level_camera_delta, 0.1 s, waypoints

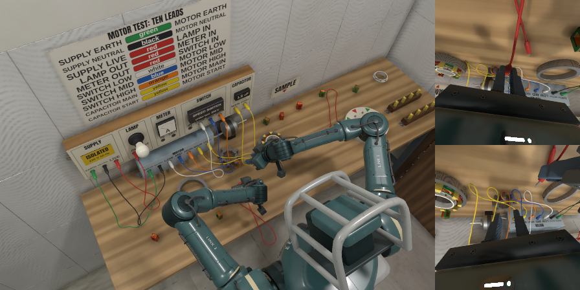R 123 1146 713, -44 83 35, -62 0 -78, 26. L 85 1206 623, -20 81 55, -94 -1 -33, 12. Base. Camera 1288, -1 83 56, 100 1 0

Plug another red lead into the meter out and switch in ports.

R521507474 L433447463500487499488
